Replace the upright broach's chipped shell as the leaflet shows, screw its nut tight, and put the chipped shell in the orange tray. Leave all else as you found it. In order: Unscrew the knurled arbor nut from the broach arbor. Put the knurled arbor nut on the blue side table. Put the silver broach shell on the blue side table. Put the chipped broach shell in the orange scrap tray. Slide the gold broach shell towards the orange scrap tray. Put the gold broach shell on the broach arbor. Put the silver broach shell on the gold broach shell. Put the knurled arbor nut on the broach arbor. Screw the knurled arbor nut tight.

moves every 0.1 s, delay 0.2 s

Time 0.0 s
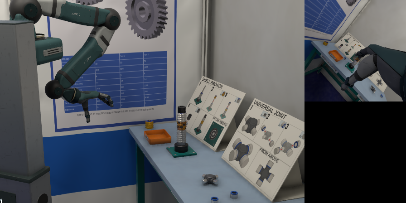C515 R444627690537588529575453546096t515488623i521606624m504606625e457531694

hold
R500501500
R500505500e500505500
R500510500e500510500
R500514500e500514500
R500518500e500518500
R500522500e500522500
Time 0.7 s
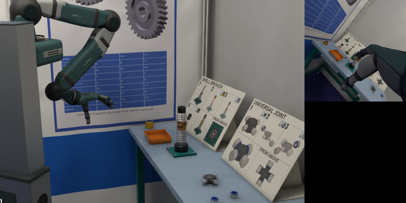C515 R444630690537588529575453546096t515488623i521606624m504606625e457533694

R500526500e499525500
R500522500e500522500
R500520500e500520500
R500519500e500519500
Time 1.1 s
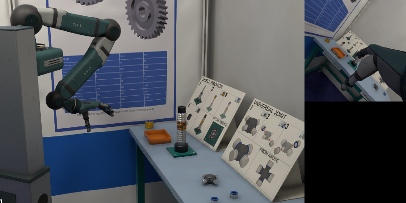C515 R444639690537588529575454546096t515488623i521606624m504606625e457543694

R500517500e500517500
R500517500e500517500
R500518500e500518500
R500518500e500518500
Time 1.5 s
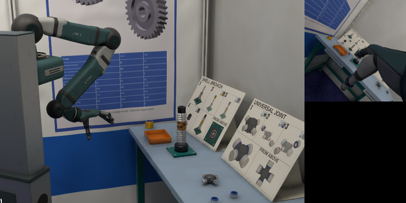C515 R444648690537588529575453546096t515488623i521606624m504606625e457551694

R500516500e500516500
R500515500e500515500
R500514500e500515500
R500516500e500517500
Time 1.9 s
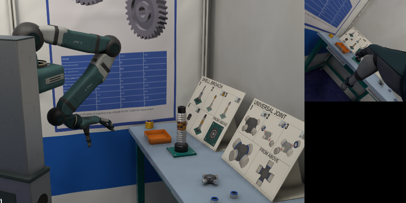C515 R444656690537588529575453546096t515488623i521606624m504606625e456559694

R500519500e500519500
R500519500e500519500
R500518500e500518500
R500517500e500518500
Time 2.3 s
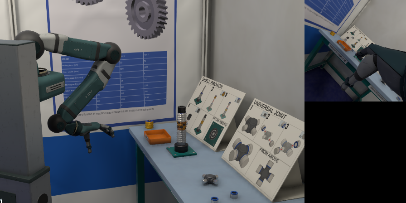C515 R444663690537588529575453546096t515488623i521606624m504606625e457567694

R500520500e500520500
R500520500e500520500
R500518500e500519500
R500520500e500521500
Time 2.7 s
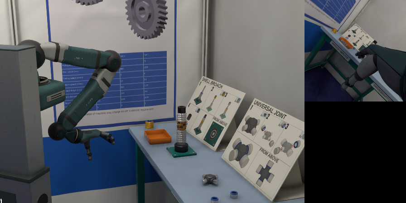C515 R444671690537588529575453546096t515488623i521606624m504606625e457575694

R500522500e500522500
R500521500e500521500
R500518500e500518500
R500514500e501515500
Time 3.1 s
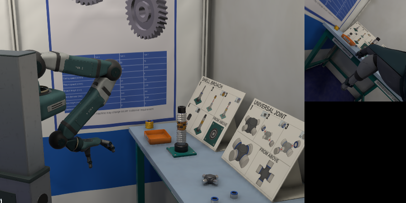C515 R444681690537588529575453546096t515488623i521606624m504606625e457584694

R500509500e501510500
R500504500
hold
hold
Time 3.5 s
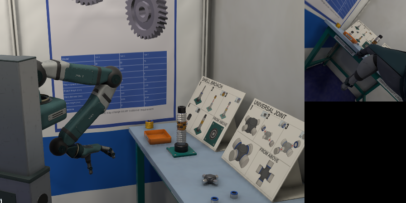C515 R444687690537588529575453546096t515488623i521606624m504606625e457591694

hold
hold
R510496505499501502500t500509501i500491501m500491500
R520490510498502504500t500512501i500488501m500488500
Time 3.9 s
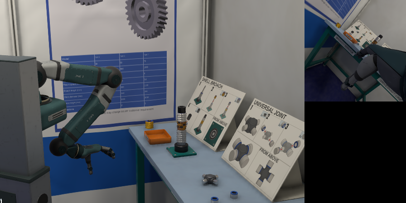C515 R444687690537588529575453546096t515488623i521606624m504606625e457591694

R528481513497502505500t500513501i500487500m500488500
R533472515497502506500t500512500i500489500m500488500
R534466515497503507500t500512500i500489500m500488500
R534464513497503507500t500505500i500495500m500495500
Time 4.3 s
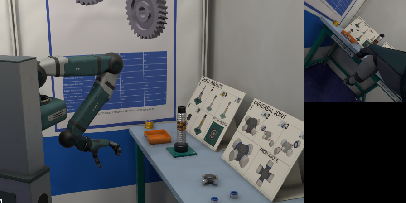C515 R453681695532591525579460546076t515501624i521591625m504594625e458576694

R533462512497503506500t500505500i500496500m500495500
R533461512497502506500t500509500i500494500
R532461511497502506500t500502500i500498500
R532461510497503506500t501511499i500492499m500495499
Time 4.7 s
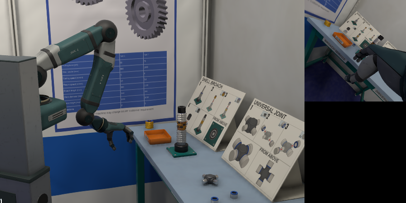C515 R468665701524595520585470544058t515510625i521583625m504584625e454542687

R533461509497503506500t500497500i500502500m500499500
R533461509497503506500
R534461509497503506500
R535462508497503506500m500501500
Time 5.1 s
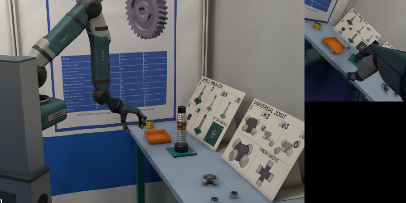C515 R482648705516598515589479541049t515516624i521579625m504581625e440518677

R535463507497503507500
R536464507497503507500
R538466507497503507500
R540468506497503507500
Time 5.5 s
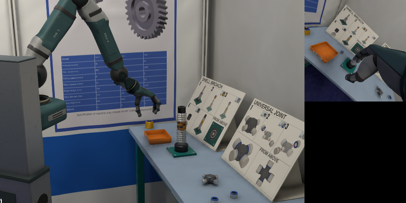C515 R497631709506599511592490538055t515512625i521582625m504582625e430507669

R543471505497504507500
R544475504497504507500
R543481504498504507500
R539488503498503506500
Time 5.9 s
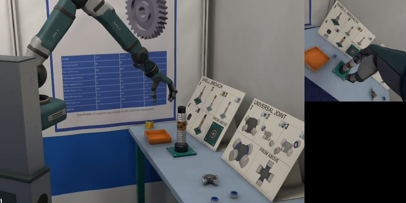C515 R515617711496600506594502533055t515511625i521582625m504582625e430506667

R529494501498502505500
R520497500499502503500
R510499500
hold
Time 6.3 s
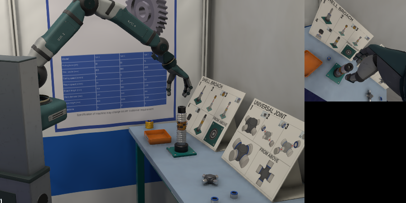C515 R529613712486599503595512529055t515511625i521582625m504582625e439513669

hold
hold
hold
R502507500499497497500
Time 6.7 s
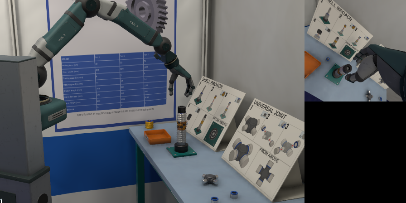C515 R531613712486599503595512528055t515511625i521582625m504582625e440514669

R504516500498494494500
R505526500498492491500
R505532500498491490500
R503530500498494493500
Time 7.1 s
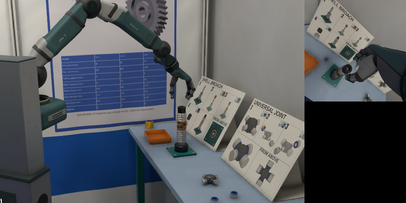C515 R532617712492600501594507534055t515511625i521582625m504582625e441515670

R501525500
R500514500
R500504500
hold
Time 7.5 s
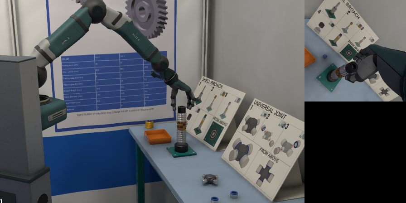C515 R534630712500600499591500540055t515511625i521582625m504582625e446520672

hold
hold
R519503497497501506500
R536506495495503512500
R537508504494502515500
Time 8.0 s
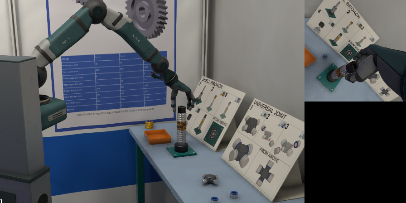C515 R534630712500600499592500540055t515511625i521582625m504582625e446521672

R527506516495499513500t501505500
R509502524497497508500t505508500
R492500525499496503500t508507500
R479500515500497500500t511502501
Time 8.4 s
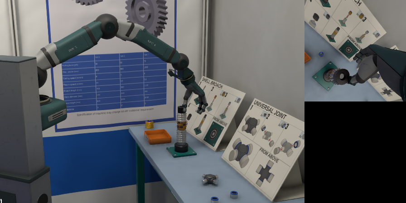C515 R547633713480598491590522538059t509507624i521582625m504582625e458538675

R473501501t511496501
R478502485500502500500t507490501
R489502474500503500500t500487501
R506500475500504499500t494489501
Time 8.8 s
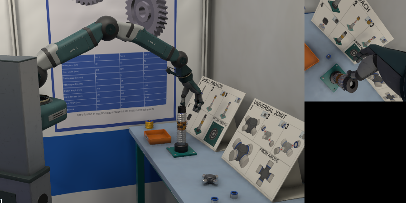C515 R541632721478597488587525542044t520522624i521582625m504582625e455536678

R520499483500504499500t490495500
R526499499t489503500
R523499515500499500500t492510500
R509500526500497500500t499511500
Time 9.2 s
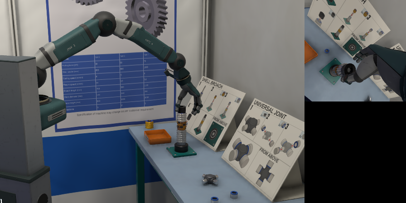C515 R541633711478597490590524537067t521500624i521582625m504582625e456534674

R493500527500496500500t505510501
R479500516500497500500t510506501
R472502503t514499502
R476503486t512490502
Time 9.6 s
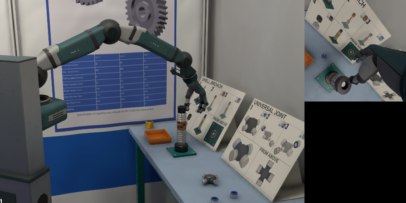C515 R546632718478597489588525540051t503516623i521582625m504582625e458541677

R488503472500503499500t505484502
R506501473501505499500t497486500
R521500482501504500500t493491500
R526499499t492500500
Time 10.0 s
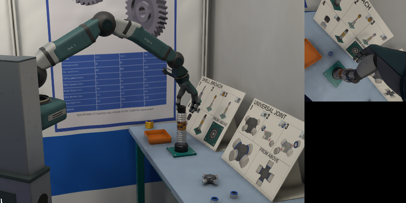C515 R537633716478597488588525540052t528515625i521582625m504582625e454533676

R523498515500499499500t491508500
R509499526500497500500t498511500
R494499528500496500500t504511501
R480500517500497500500t511507501
